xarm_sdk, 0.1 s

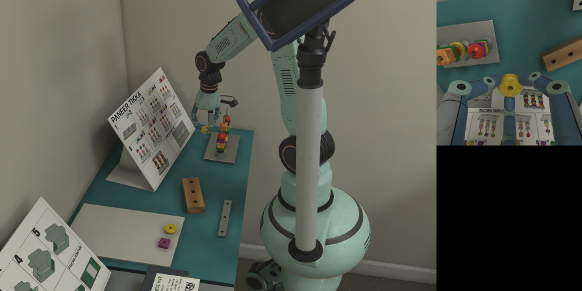R 346 -144 177, 2 1 -100, 39 92 1, 31, tips 0 -22 146, 21 12 146, -20 12 146. Base. Camera -152 996 978, 30 -76 -58, -92 -39 4
arm.set_servo_cartesian([345.6, -143.8, 176.9, 179.3, 0.6, 157.1])
arm.set_gripper_position(182)
arm.move_thumb(0.0, -21.7, 146.3)
arm.move_index(21.1, 11.6, 146.3)
arm.move_middle(-20.5, 12.4, 146.0)
base.move(0.0, 0.0, 0.0)

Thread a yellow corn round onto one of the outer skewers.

arm.set_servo_cartesian([327.7, -189.3, 181.3, 179.9, 0.2, 161.3])
arm.set_gripper_position(93)
arm.move_thumb(0.0, -14.3, 143.4)
arm.move_index(9.5, 5.4, 141.8)
arm.move_middle(-8.9, 6.2, 140.6)
base.move(-0.1, -0.1, 0.0)
